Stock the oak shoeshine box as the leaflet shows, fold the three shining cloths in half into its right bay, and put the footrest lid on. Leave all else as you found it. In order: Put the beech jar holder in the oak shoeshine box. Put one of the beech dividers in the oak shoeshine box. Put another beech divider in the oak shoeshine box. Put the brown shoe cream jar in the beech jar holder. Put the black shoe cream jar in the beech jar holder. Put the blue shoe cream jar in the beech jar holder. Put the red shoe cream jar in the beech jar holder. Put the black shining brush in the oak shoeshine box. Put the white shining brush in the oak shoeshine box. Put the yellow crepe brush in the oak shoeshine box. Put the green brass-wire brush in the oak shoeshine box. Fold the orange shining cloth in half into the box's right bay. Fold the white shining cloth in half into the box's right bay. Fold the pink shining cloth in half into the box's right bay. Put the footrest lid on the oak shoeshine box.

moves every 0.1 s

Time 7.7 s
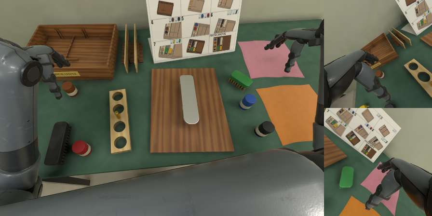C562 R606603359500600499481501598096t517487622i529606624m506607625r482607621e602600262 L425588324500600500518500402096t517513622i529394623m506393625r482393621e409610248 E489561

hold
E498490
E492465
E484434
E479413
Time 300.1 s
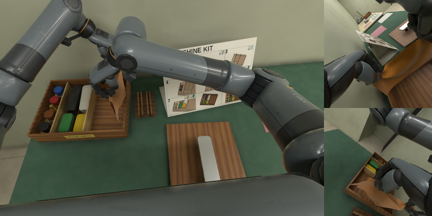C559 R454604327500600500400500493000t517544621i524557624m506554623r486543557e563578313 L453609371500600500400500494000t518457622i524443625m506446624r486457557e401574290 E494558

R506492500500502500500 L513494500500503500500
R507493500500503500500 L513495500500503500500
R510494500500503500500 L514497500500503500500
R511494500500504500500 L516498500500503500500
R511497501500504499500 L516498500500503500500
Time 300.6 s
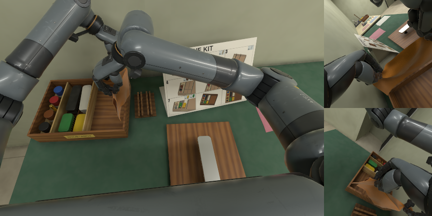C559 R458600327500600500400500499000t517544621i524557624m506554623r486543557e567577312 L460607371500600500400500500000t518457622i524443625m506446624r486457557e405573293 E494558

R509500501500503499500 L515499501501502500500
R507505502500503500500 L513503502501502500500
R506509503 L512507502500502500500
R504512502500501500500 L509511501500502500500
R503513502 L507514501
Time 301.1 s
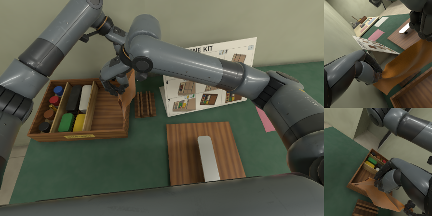C559 R462603329500600500400500503000t517544621i524557624m506554623r486543557e571579310 L467609372499600500400499504000t518457622i524443625m506446624r486457557e409574296 E494558

R501512501 L502514500
R499510500 L498511500
R497507499 L496508500
R498505499 L496506500500499500500
R499503500
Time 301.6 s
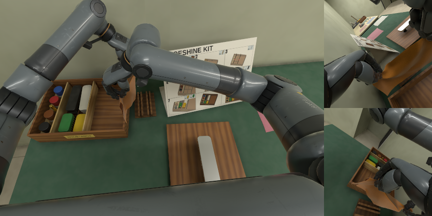C559 R462608329500600500400500503000t517544621i524557624m506554623r486543557e571581309 L466615372499600500400499504000t518457622i524443625m506446624r486457557e410576295 E494558

hold
hold
L500500499
hold
hold
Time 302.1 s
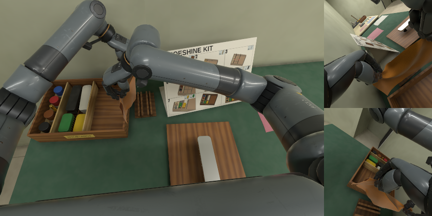C559 R462608329500600500400500503000t517544621i524557624m506554623r486543557e571581309 L466615372499600500400499503000t518457622i524443625m506446624r486457557e409576295 E494558

hold
hold
hold
hold
hold
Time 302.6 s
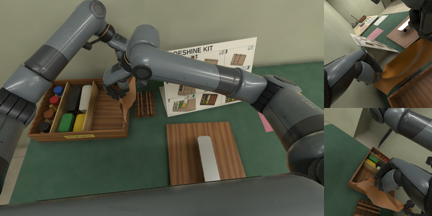C559 R462608329500600500400500503000t517544621i524557624m506554623r486543557e571581309 L466615372499600500400499503000t518457622i524443625m506446624r486457557e409576295 E494558

hold
hold
R498499499500499500500 L498499500
R495499499 L494499500
R491499499 L491499500
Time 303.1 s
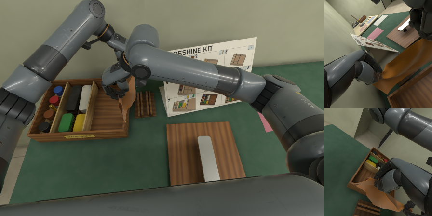C559 R461608329500600500400500502000t517544621i524557624m506554623r486543557e570581310 L465615372499600500400499503000t518457622i524443625m506446624r486457557e409576294 E494558

R489499499500499500500 L488499499500499499500e493498498
R489499499 L487499499e492497497
R489499498500499500500 L487499499500499500500
R490499498 L488499499
R491499499501499501500 L489500499499499500500
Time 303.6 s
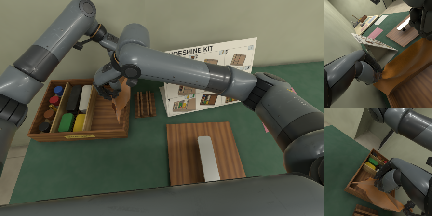C559 R455608328500600500400500501000t517544621i524557624m506554623r486543557e565580311 L459615372500600500400500502000t518457622i524443625m506446624r486457557e405575293 E494558

R493500500500498501500 L490500499
R494502500 L490501500500499500500
R496506499500499500500 L492504500
R498509499 L495508500500499500500
R500510500 L498510499
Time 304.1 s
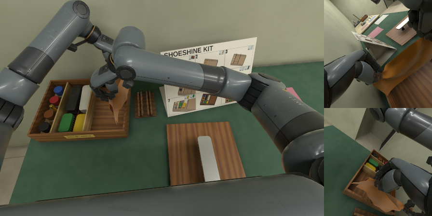C559 R452610328500600500400500498000t517544621i524557624m506554623r486543557e562581311 L454617372500600500400500500000t518457622i524443625m506446624r486457557e404576291 E494558

R501509500 L500510499
R502507500 L502508500
R502505500 L502506500
L501503500
L500501500
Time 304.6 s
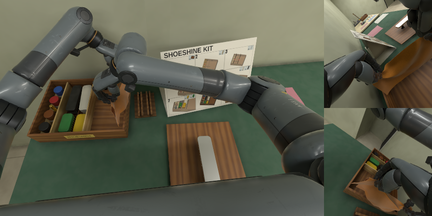C559 R453613328500600500400500498000t517544621i524557624m506554623r486543557e563582310 L454621372500600500400500500000t518457622i524443625m506446624r486457557e404577291 E494558

R500500500
hold
hold
hold
R503500500500499500500 L501501500500498500500
R506500500500498500500 L502502500500497500500
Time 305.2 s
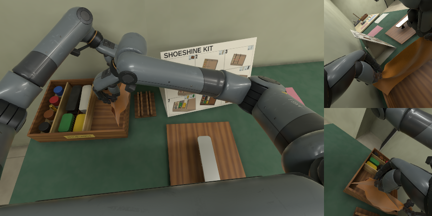C559 R453614328500600500400500498000t517544621i524557624m506554623r486543557e563582310 L454621372500600500400500499000t518457622i524443625m506446624r486457557e404577291 E494558

R509501499500498500500 L503503500500497500500
R511502499500498500500 L504504500501496500500
R511504500500497499500 L503506499501496500500
R508505500500497499500 L501506499
R505507499500498500500 L500507499
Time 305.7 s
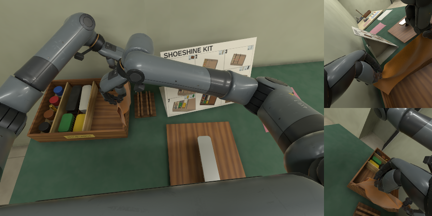C559 R458615328500600500400500493000t517544621i524557624m506554623r486543557e567583310 L456623372500600500400500493000t518457622i524443625m506446624r486457557e403579289 E494558

R502509499500499500500 L500508500
R501511500 L500508500
R500512499 L500507500
R500512499 L500508500
R500512500 L500508499
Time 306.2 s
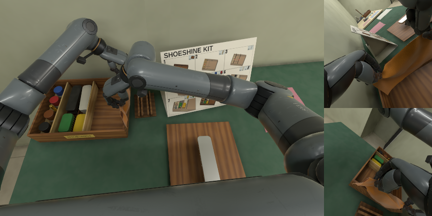C559 R458621327500600500400500492000t517544621i524557624m506554623r486543557e568585308 L456627372500600500400500493000t518457622i524443625m506446624r486457557e404581289 E494558

R499510500500501500500 L500507499
R496507499500502500500 L500506500500501500500
R493506499500503500500 L498506500500502500500
R490506499500503500500 L497506499500503500500
R489505499500502500500 L496506499500503500500
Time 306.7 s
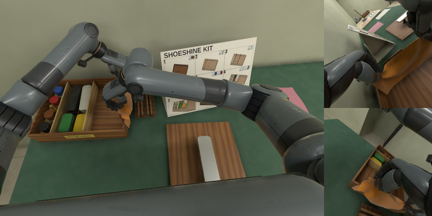C559 R456625327500600500400500496000t517544621i524557624m506554623r486543557e566587307 L455631371500600500400500496000t518457622i524443625m506446624r486457557e405582289 E494558

R489503499501502500500 L495505499500503500500
R490501499 L496503499
R493501500500502500500 L497502500500501500500
R496500500 L499501500500501500500
hold
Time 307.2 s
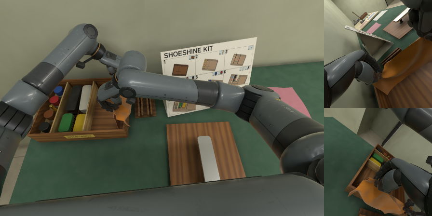C559 R451626327501600500400501499000t517544621i524557624m506554623r486543557e562588308 L453633371500600500400500499000t518457622i524443625m506446624r486457557e406582289 E494558

hold
hold
hold
hold
hold
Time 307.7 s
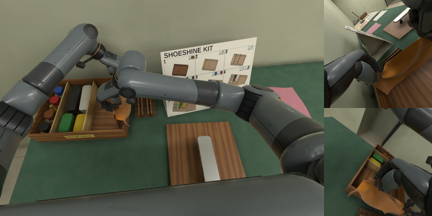C559 R451626327501600500400501499000t517544621i524557624m506554623r486543557e562588308 L453633371500600500400500499000t518457622i524443625m506446624r486457557e406582289 E494558

hold
R498500499 L498501500
R496501499 L495501500500501501500
R494502500500500501500 L492502499
R492503500 L491503499500501501500
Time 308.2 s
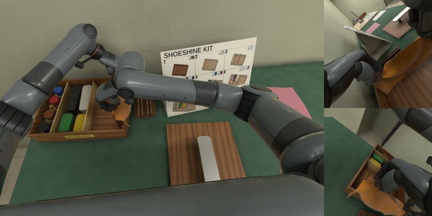C559 R450626327500600500400500499000t517544621i524557624m506554623r486543557e561588308 L451633371500600500400500500000t518457622i524443625m506446624r486457557e405581289 E494558

R491504499 L490505499
R490505499 L489506499500499501500
R491507500500499501500 L489506499500498502500
R492507499500498502500 L489505500500498503500
R493508499500498502500 L489505500500498504500
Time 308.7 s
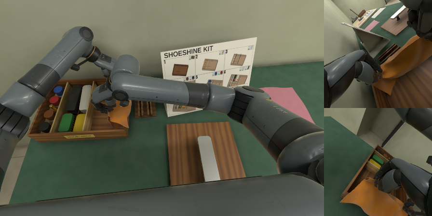C559 R445630327499600500400499498000t517544621i524557624m506554623r486543557e557589307 L446636371497600500400497499000t518457622i524443625m506446624r486457557e404582288 E494558

R492508500500498502500 L488505499500498504500
R492509500500498502500 L489505499499498503500
R493509500500498502500 L489506499499498503500
R494509500500498502500 L489506500500498504500
R495509499500498501500 L489507500500498505500
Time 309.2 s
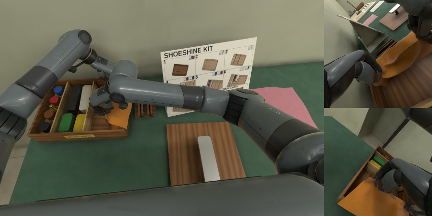C559 R441634327495600500400495494000t517544621i524557624m506554623r486543557e554590306 L439640371490599499401490495000t518457622i524443625m506446624r486457557e403581287 E494558

R496510499500498501500 L491507499500498505500
R496510500500498502500 L491507499501498504500
R496510500501498502500 L491507499500498504500
R496509499501498501500 L492507499500498504500e496497499
R498507500500498501500 L494505500
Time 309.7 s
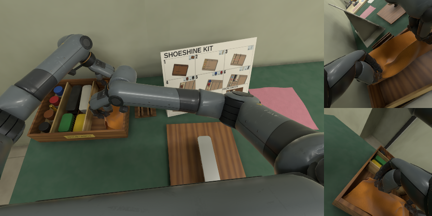C559 R438640326493600500401493490000t517544621i524557624m506554623r486543557e551592305 L434643370482598499402482491000t518457622i524444625m506446624r486457557e401581286 E494558

R499505500 L496504500500499502500
hold
hold
hold
hold
R499502500 L498501500
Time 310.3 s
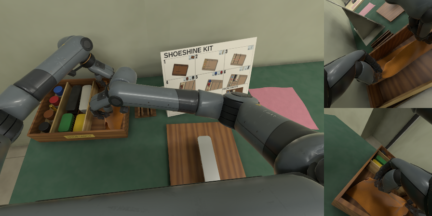C559 R438641326492600500401492489000t517544621i524557624m506554623r486543557e551592305 L433644370480598499402480490000t518457622i524444625m506446624r486457557e401581286 E494558

R498504500 L497502500500500501500
R497506500500499501500 L496504499500499503500
R497507500500499502500 L495505499500499503500
R496509499500499502500 L493507499500499503500
R495510500 L493507499500499504500
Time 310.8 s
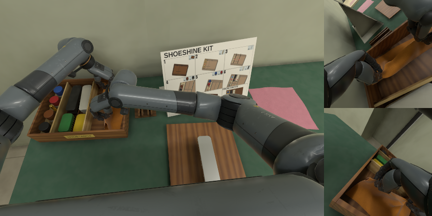C559 R436644326490600499401490488000t517544621i524557624m506554623r486543557e549593304 L430647370477597498403476489000t518457622i524444625m506446624r486457557e401581286 E494558

R494510500500499502500 L493507499500499504500
R494509500 L493507500501499504500
R494509499500500502500 L493508500501499504500
R494509500500500502500 L493507499500500504500
R494509500500500503500 L493507499499500504500
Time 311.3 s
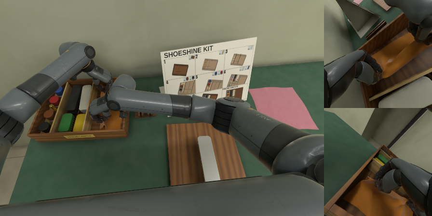C559 R433649326487599499402487487000t517544621i524557624m506554623r486543557e546595303 L426651370469595498406469488000t518457622i524444625m506446624r486457557e401582285 E494558

R493509499500500503500 L494507500500500504500
R494509499 L494508500500500504500
R494507499500500502500 L494507499500500504500
R495505499 L496505499
R496503500 L497503500500500502500
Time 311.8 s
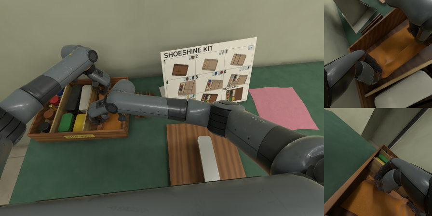C559 R429653326483599498402483487000t517544621i524557624m506554623r486543557e543596301 L423654369464593498408464488000t518457622i524444625m506446624r486457557e402582286 E494558

R498502500
L500500500
hold
hold
hold
R501500500 L501500500i499514494
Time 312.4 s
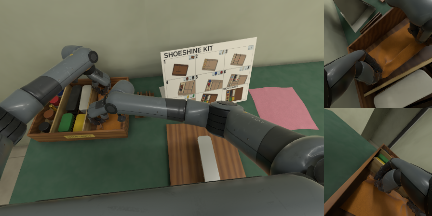C559 R429654326483599499402483487000t517544621i524557624m506554623r486543557e542596301 L422655369462593498408462488000t518457622i524444625m506446624r486457557e402582286 E494558

Rt502514494i499490497m500494497r500499501 L502500500t502484493i499512495m500508495r500501501
R502500500t501500499i500499499m500502499r500498506 L503500500t500498498i500502498m500499498r500501505
Rt500493502i500502500m500504501r500499507e503498502 L503499500t499505501i500499499m500497500r500502509
R501498500t500485502i501509500m500511501r500500507 L503498500t499513502i501493500m500490501
R501497500t500480502i501514501m500514502r500499505 L502498500t499512502i500496500m500493501r500501505
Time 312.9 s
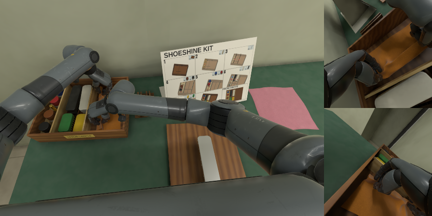C559 R429654326483599499402483487011t517534623i525562624m506562624r487542564e543596301 L424654370462593498408462488008t517465623i525440624m506440624r487459565e402582286 E494558

R502496500t500487501i501510501m500510501 L502496500t500512501i501492501m500491501
R502494500t500494500i500504500r500499502 L503493500t500508500i501493500m500493500r500500501
R501490500 L504489500
R502486500 L504487500
R502483500 L505483500
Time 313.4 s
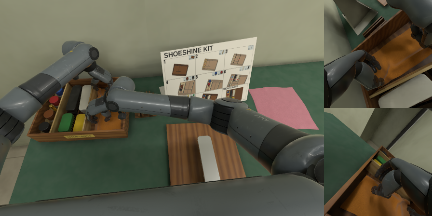C559 R430649326483599499402483487028t517524623i525569625m506569625r487540567e545595302 L425649370462593498408462488026t517475623i525432624m506431624r487460566e401581286 E494558

R502480500 L505480500
R502479500t500501500 L505479500
R502479500500500501500 L504480501
R502483500 L504483501
R502487500 L505487500
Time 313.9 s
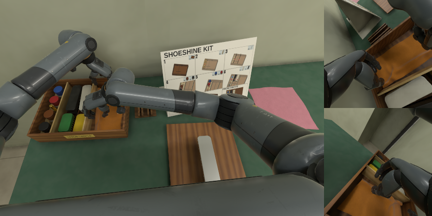C559 R431639326483598499402483487027t517525623i525569625m506569625r487540567e548593304 L428639370462593498408462488027t517475623i525432624m506431624r487460566e399578286 E494558

R502493500 L503493500
R501498500
hold
hold
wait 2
R502496500 L501494499500499498500
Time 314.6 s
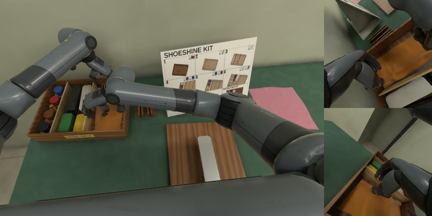C559 R432637326483598499402483487027t517525623i525569625m506569625r487540567e549592305 L428638370462593498408462488027t517475623i525432624m506431624r487460566e399578286 E494558

R504492499500501499500 L501487499501497496500
R507488499 L501479498502494494500
R510485498500501498500 L502475498503491493500
R512482498500501498500 L502476498504490492500
R513481499500501498500 L501481497504489491500
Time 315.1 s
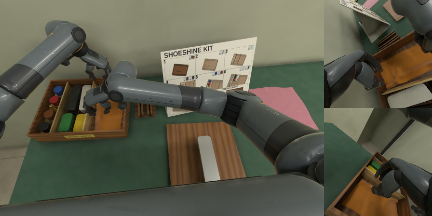C559 R436631326485599499402485489027t517525623i525569625m506569625r487540567e553591306 L430628369473596498407474475027t517475623i525432624m506431624r487460566e394577282 E494558

R514481499500501498500 L500488497503488492500
R515481498500502498500 L500496497502487494500e490501486
R516482498 L501500497502486496500
R516484498499501498500 L501500496503485497500
R516485498499501498500 L500500496503485497500
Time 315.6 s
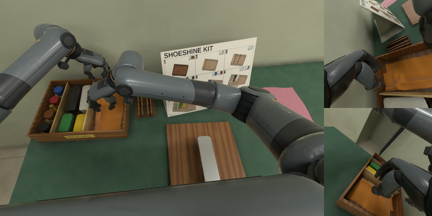C559 R444622325488599499401488492027t517525623i525569625m506569625r487540567e560588307 L430626367484599498414485451027t517475623i525432624m506431624r487460566e389578274 E494558

R516485498500501498500 L499500497502485497500
R517485497500501497500 L499500497502486497500
R518485497 L500500496502486497500
R519486498500500497500 L500500496503485497500
R519487498500500497500 L500500497503485497500
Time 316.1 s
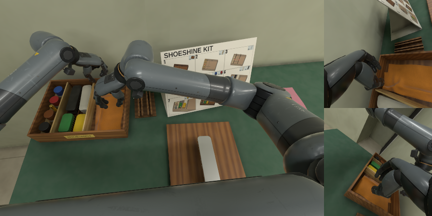C559 R454614324492600500401492493027t517525623i525569625m506569625r487540567e568585308 L430625366490599499430492429027t517475623i525432624m506431624r487460566e386581267 E494558

R519487497500500497500 L499500497502486497500
R520487497 L499500497501486497500
R520488498500500497500 L499501497501485498500
R521490497 L498502496501485498500
R521490497500499497500 L498503496501485498500
